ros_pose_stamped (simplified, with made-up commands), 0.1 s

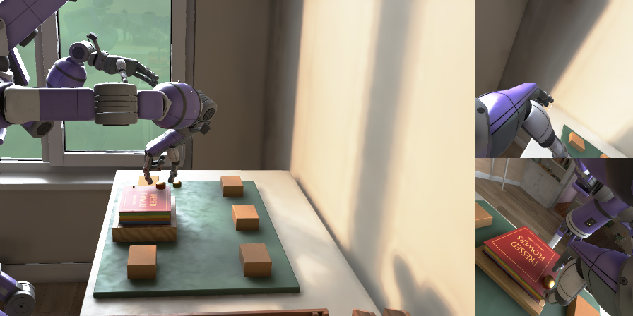R 499 -135 114, -1 2 -100, -100 3 1, 24, tips 15 19 124, 15 74 125, 6 44 74, -10 40 66. L 504 267 310, 40 -80 -45, -90 -44 0, 96, tips 15 12 123, 21 -106 124, 4 -106 125, -13 -107 122. Base. Camera 262 -1482 625, 30 90 -31, 95 -30 5
right_pose: {position: {x: 0.4993, y: -0.1350, z: 0.1140}, orientation: {x: -0.695, y: 0.719, z: 0.009, w: 0.004}}
right_gripper: {position: 0.0245}
right_thumb: {thumb_x: 0.0152, thumb_y: 0.0194, thumb_z: 0.1241}
right_index: {index_x: 0.0149, index_y: 0.0739, index_z: 0.1253}
right_middle: {middle_x: 0.0064, middle_y: 0.0438, middle_z: 0.0737}
right_ring: {ring_x: -0.0097, ring_y: 0.0400, ring_z: 0.0655}
left_pose: {position: {x: 0.5043, y: 0.2666, z: 0.3098}, orientation: {x: 0.723, y: -0.448, z: 0.446, w: 0.279}}
left_gripper: {position: 0.0960}
left_thumb: {thumb_x: 0.0150, thumb_y: 0.0120, thumb_z: 0.1231}
left_index: {index_x: 0.0211, index_y: -0.1056, index_z: 0.1242}
left_middle: {middle_x: 0.0040, middle_y: -0.1062, middle_z: 0.1253}
left_ring: {ring_x: -0.0126, ring_y: -0.1069, ring_z: 0.1215}
base: {forward: 0.0000, left: 0.0000, turn_left: 0.000}

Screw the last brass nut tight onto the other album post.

right_pose: {position: {x: 0.5001, y: -0.1358, z: 0.1159}, orientation: {x: -0.842, y: 0.539, z: 0.000, w: 0.000}}
right_thumb: {thumb_x: 0.0150, thumb_y: 0.0192, thumb_z: 0.1249}
right_index: {index_x: 0.0152, index_y: 0.0737, index_z: 0.1253}
right_middle: {middle_x: 0.0064, middle_y: 0.0439, middle_z: 0.0738}
right_ring: {ring_x: -0.0097, ring_y: 0.0400, ring_z: 0.0656}
left_pose: {position: {x: 0.5042, y: 0.2670, z: 0.3093}, orientation: {x: 0.723, y: -0.448, z: 0.446, w: 0.279}}
base: {forward: 0.0000, left: 0.0001, turn_left: 0.000}
